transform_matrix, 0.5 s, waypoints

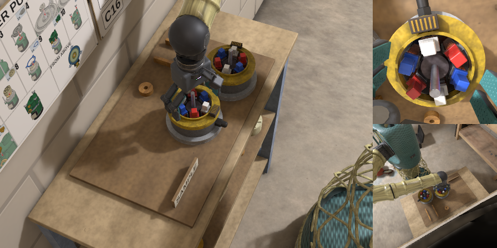R 638 -33 99, 0 0 -100, 70 71 0, 112. Camera 489 718 1105, 13 -56 -82, -99 -15 -5
matrix: -0.710 0.704 0.002 0.638 0.704 0.710 0.000 -0.033 -0.001 0.002 -1.000 0.099; gripper: 0.112

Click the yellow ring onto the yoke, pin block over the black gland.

matrix: -0.704 0.691 0.163 0.624 0.706 0.707 0.050 -0.037 -0.081 0.150 -0.985 0.186
